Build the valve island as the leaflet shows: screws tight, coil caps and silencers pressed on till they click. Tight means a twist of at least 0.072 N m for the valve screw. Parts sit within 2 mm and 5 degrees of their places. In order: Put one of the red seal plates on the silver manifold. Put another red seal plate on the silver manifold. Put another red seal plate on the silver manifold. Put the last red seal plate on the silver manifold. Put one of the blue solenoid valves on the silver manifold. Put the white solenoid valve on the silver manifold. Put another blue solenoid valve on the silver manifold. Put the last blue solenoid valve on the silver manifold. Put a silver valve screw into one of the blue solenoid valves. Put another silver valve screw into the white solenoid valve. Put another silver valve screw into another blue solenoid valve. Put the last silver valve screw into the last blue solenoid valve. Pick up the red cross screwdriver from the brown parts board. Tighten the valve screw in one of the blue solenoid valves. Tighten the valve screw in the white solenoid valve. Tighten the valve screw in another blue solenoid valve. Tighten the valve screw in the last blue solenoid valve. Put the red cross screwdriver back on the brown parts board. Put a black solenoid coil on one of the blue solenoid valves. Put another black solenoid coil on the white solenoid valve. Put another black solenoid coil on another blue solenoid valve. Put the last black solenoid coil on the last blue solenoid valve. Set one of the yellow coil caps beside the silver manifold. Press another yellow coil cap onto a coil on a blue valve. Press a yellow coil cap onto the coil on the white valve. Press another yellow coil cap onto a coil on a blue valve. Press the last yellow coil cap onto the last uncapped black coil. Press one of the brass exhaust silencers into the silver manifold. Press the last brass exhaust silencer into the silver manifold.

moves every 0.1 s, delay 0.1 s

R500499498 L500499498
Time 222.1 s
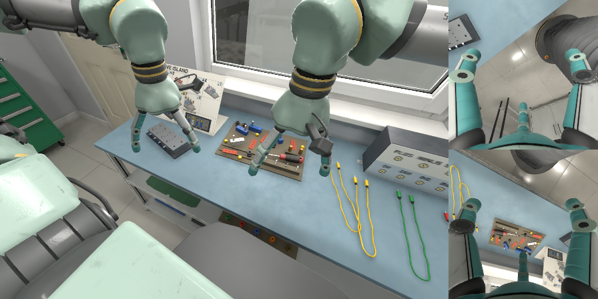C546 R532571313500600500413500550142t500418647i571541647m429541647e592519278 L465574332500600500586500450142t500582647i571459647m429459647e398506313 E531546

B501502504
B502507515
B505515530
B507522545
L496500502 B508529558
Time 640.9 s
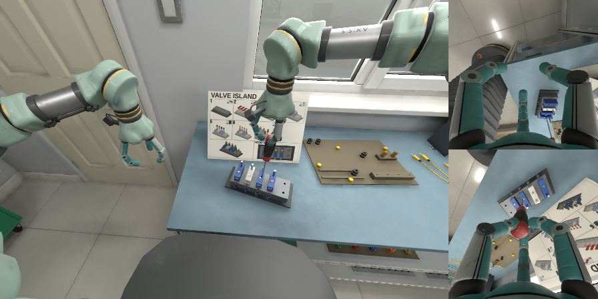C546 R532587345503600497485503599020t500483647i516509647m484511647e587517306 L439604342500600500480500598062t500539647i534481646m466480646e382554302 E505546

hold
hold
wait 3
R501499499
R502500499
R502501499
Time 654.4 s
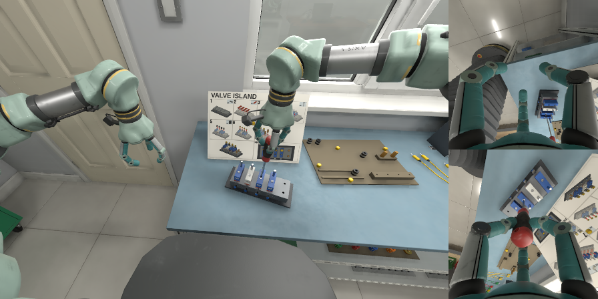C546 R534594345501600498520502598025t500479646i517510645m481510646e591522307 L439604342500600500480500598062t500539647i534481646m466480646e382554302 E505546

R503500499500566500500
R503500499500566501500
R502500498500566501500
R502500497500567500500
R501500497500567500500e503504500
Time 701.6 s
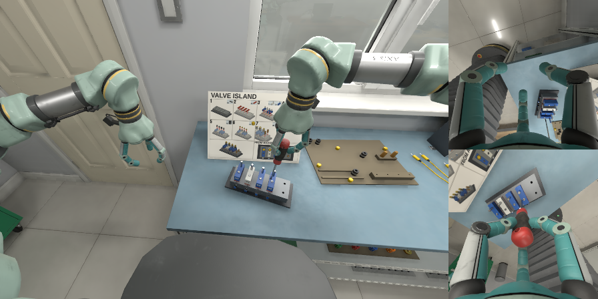C546 R543593340500600502529502404025t500479645i516510646m481510646e603528302 L439604342500600500480500598062t500539647i534481646m466480646e382554302 E505546

R504498500500432500500t498520490m525482483
R503498501500432500500t498520490
R501499501500432500500t498520490m525481482
R500499501501432500500t498520490
R499499501500432500500t498520490
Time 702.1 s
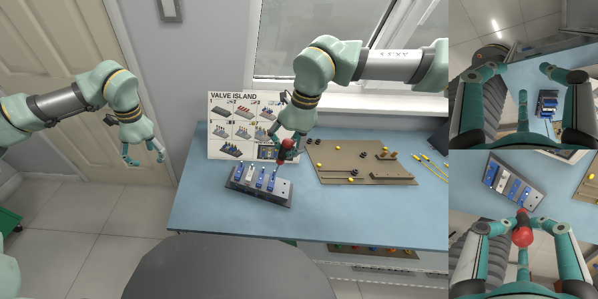C546 R545593341499600501598501480025t500479645i517510646m481510646e604525301 L439604342500600500480500598062t500539647i534481646m466480646e382554302 E505546

R499498501500432500500t498520490
R499498501500432500500t498520490
R498498500500432500500t498520490
R498499500500432500500t498520490
R498499499500432500500t498520490
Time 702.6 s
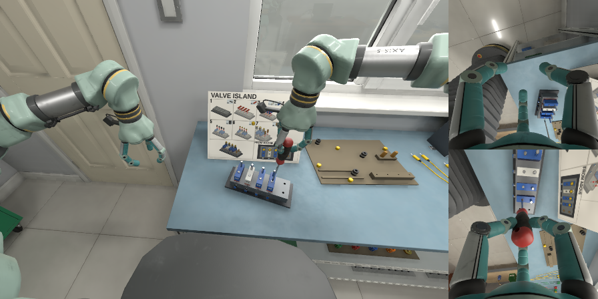C546 R544593342499600499565502576025t500479645i517510646m481510646e602523301 L439604342500600500480500598062t500539647i534481646m466480646e382554302 E505546

R499499499500439500500t498520490
R499498498501451500500t498520490
R499498498500468500500t498520490
R500498498500484500500t498520490m524481483
Rt498520490
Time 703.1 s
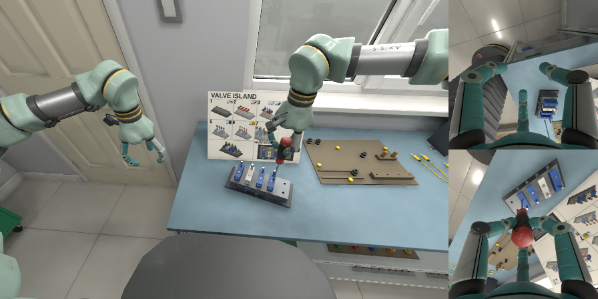C546 R543593342499600499484501599025t500479645i517510646m481510646e600521301 L439604342500600500480500598062t500539647i534481646m466480646e382554302 E505546

Rt498520490
R500499498500500500500t498520490
Rt498520490
Rt498520490
Rt498520490
Rt498520490m524480482
R500499498t498520490
Rt498520490
Rt498520490m524481483
Rt498520490
Rt498520490
Rt498520490
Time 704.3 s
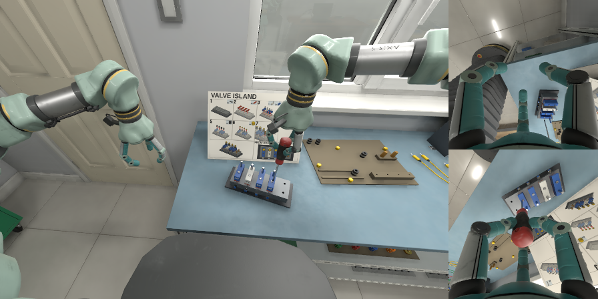C546 R543593341500600498479502598025t500479645i517510646m481510646e600521301 L439604342500600500480500598062t500539647i534481646m466480646e382554302 E505546

R501498498502500500500t498520490
R501499497503500501500t498520490m524480482
R501499497503500501500t498520490
Rt498520490
Rt498520490m524480483
Rt498520490
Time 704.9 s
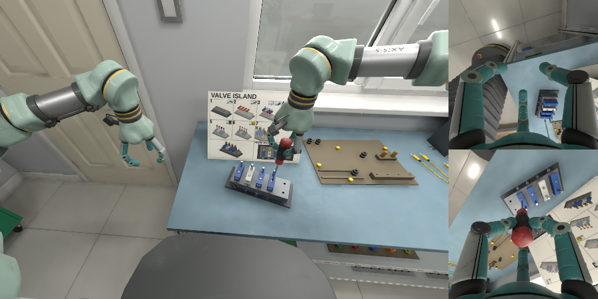C546 R543593341499600501479499598025t500479645i517510646m481510646e601521301 L439604342500600500480500598062t500539647i534481646m466480646e382554302 E505546

Rt498520490
Rt498520490
Rt498520490
R501499498t498520490
Rt498520490
Rt498520490
Rt498520490
R500499498t498520490
R500502498500500499500t498520490
R500504498500502499500t498520490
R501504499500511500500t498520490
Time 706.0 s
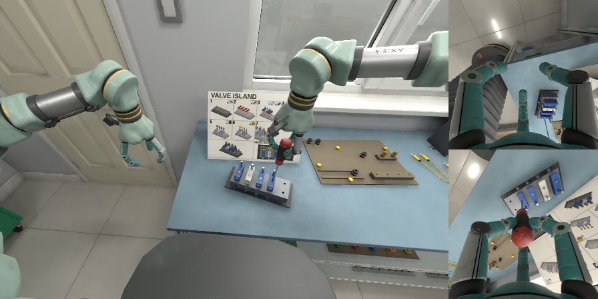C546 R543594341499600501479499598025t500479645i517510646m481510646e601521301 L439604342500600500480500598062t500539647i534481646m466480646e382554302 E505546

R501502499500523500500t498520490
R502501499500541500500t498520490m523480483
R502501500500556500500t498520490
R502501500500565500500t498520490i487491493
R502501500500567500500t498520490
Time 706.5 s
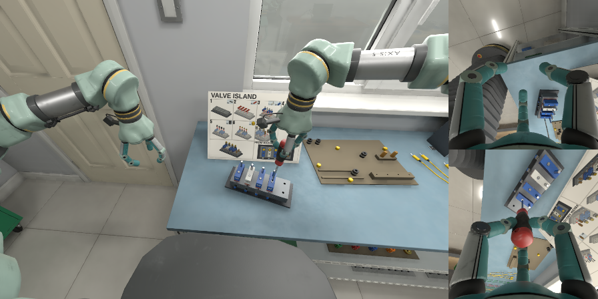C546 R543594341500600501523499597025t500479645i517509645m481510646e601523302 L439604342500600500480500598062t500539647i534481646m466480646e382554302 E505546

R502501499500567500500t498520490
R502501499501568500500t498520491
R503500498500568500500t498520490
R503500497500568500500t498520490
R503500497500567500500t498520490
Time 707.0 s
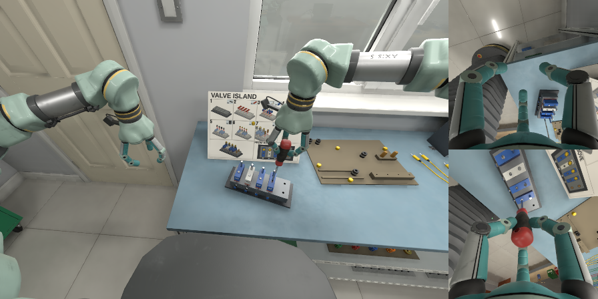C546 R544594341502600500598498518025t500479645i517509645m481510646e601525302 L439604342500600500480500598062t500539647i534481646m466480646e382554302 E505546

R502500498500567500500t498520490m524480482
R501500497500568500500t498520491
R501500497500568500500t498520491m524480483
R501501497500567500500t498520490
R500501497500567500500t498520490
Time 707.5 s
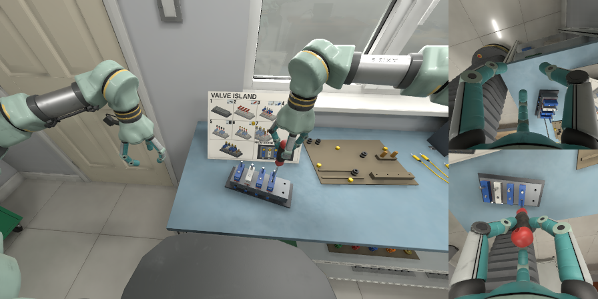C546 R544594341501600499564498423025t500479646i517509645m481510646e603529303 L439604342500600500480500598062t500539647i534481646m466480646e382554302 E505546

R500501497500567500500t498520490
R500500497500567500500t498520490e499508503
R500500497499567500500t498520490m523480483
R500500498499567500500t498520490
R499501498500567500500t498520490
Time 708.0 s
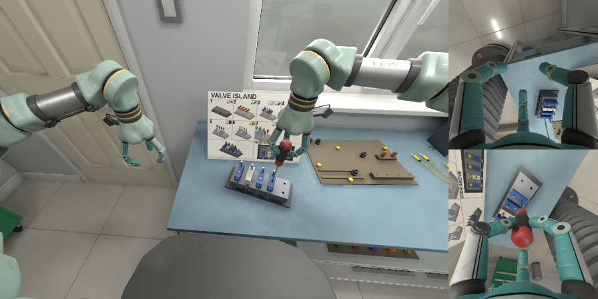C546 R544594340500600499464498407025t500479645i517509645m481510646e604532303 L439604342500600500480500598062t500539647i534481646m466480646e382554302 E505546

R499500499500567500500t498520490
R499500499500567500500t498520490
R500500499500568501500t498520490
R499501499500568501500t498520490
R500500499500566501500t498520490
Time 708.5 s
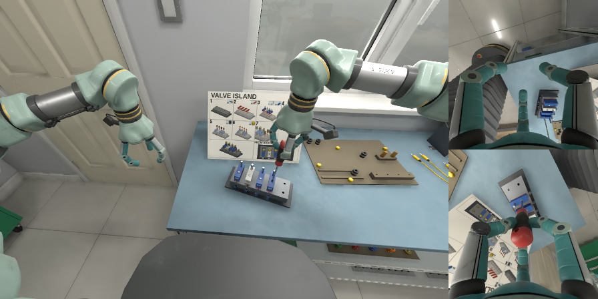C546 R543594340499600500401499486025t500479645i517509645m481510646e605538304 L439604342500600500480500598062t500539647i534481646m466480646e382554302 E505546

R500500500499559500500t498520490
R500500500500550500500t498520490
R499497500500532500500t498520490
R500495499500512500500t498520490
R500494498500487500500t498520490m524480482
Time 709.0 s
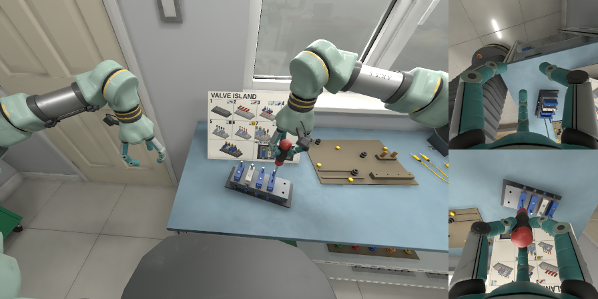C546 R543594340499600501418499557025t500479646i517509645m481510646e605542305 L439604342500600500480500598062t500539647i534481646m466480646e382554302 E505546

R501495498500467500500t498520490
R501497497500449500500t498520490m523480483
R502498498500438500500t498520490
R502499498500432500500t498520490
R502498498500430500500t498520490i488491493
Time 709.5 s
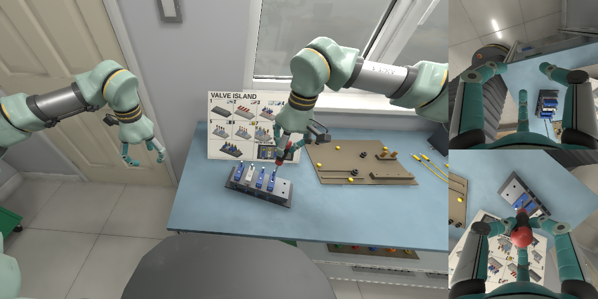C546 R543593340499600499400499498025t500479646i517509645m481510646e605539304 L439604342500600500480500598062t500539647i534481646m466480646e382554302 E505546

R502498498500430500500t498520490
R501498499500430500500t498520490m524480482
R502499499500430500500t498520490
R502499499500429500500t498520490
R502498499501429500500t498520490m523480483
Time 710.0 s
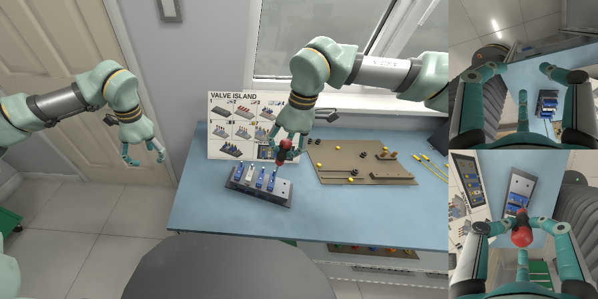C546 R544593340500600498457498410025t500479646i517509645m481510646e604533303 L439604342500600500480500598062t500539647i534481646m466480646e382554302 E505546

R501498500500429500500t498520490
R501498500500430500500t498520490
R501499500500430500500t498520490m523479482
R500499500501430500500t498520490
R500499500500429500500t498520490
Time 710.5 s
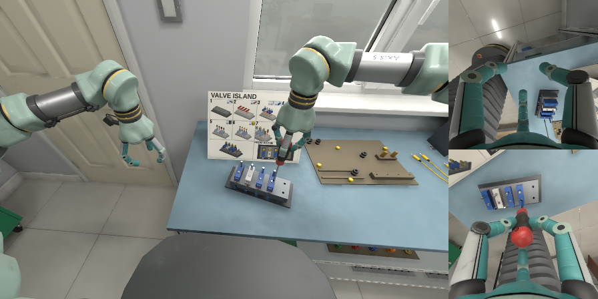C546 R545593340501600499562498421025t500479646i517509645m481510646e603528302 L439604342500600500480500598062t500539647i534481646m466480646e382554302 E505546

R500498500500429500500t498520490m523480483
R500498500500429500500t498520490
R500498500500430500500t498520490
R500499499500430500500t498520490
R499498499500430500500t498520490
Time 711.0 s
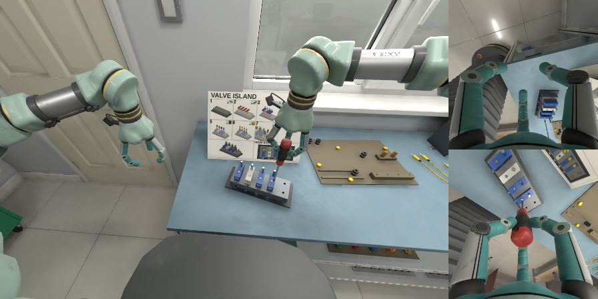C546 R544593341502600500599498510025t500479646i517509645m481510646e602524302 L439604342500600500480500598062t500539647i534481646m466480646e382554302 E505546

R499499499500432500500t498520490
R499499499500443500500t498520490
R500499499500458500500t498520490
R500498498500476500500t498520490i488492493
Rt498520490
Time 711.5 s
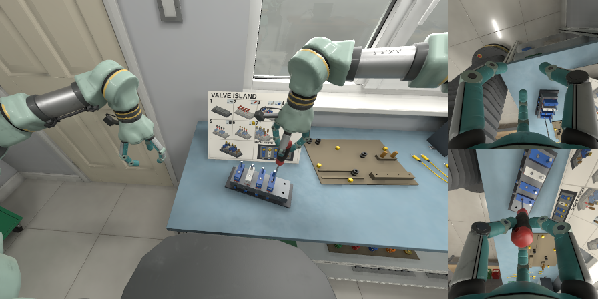C546 R544593341501600501545499589025t500479646i517509645m481510646e601522301 L439604342500600500480500598062t500539647i534481646m466480646e382554302 E505546

Rt498520490
Rt498520490
Rt498520490
Rt498520490
Rt498520490
Rt498520490
R500499500499499501500t498520490
R500499501t498520490m523479483
R500502501499500501500t498520490
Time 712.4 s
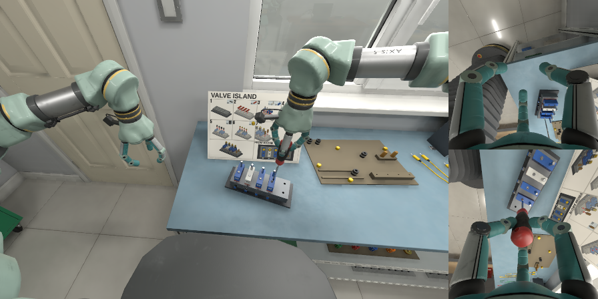C546 R544593341501600501541499591025t500479646i517509645m481510646e601522301 L439604342500600500480500598062t500539647i534481646m466480646e382554302 E505546

R501504499500502501500t498520490
R501504499500511501500t498520489
R502502498500524500500t498520489m522480483
R502500498500543500500t498520490m522480484
R502500498500558500500t498520490
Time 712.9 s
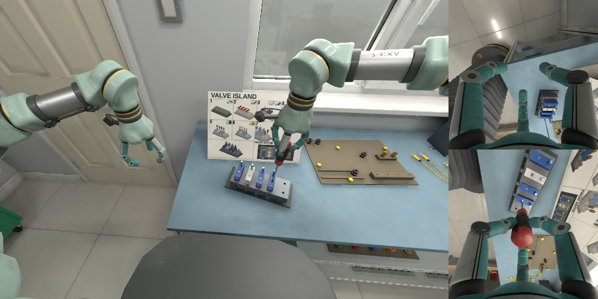C546 R543595342499600500547500588025t500479645i517509645m481510646e601524302 L439604342500600500480500598062t500539647i534481646m466480646e382554302 E505546

R502500499500567500500t498520490
R503500498500570500500t498520490
R503500498500571500500t498520490
R502500497500570501500t498520490
R501500497500570501500t498520490
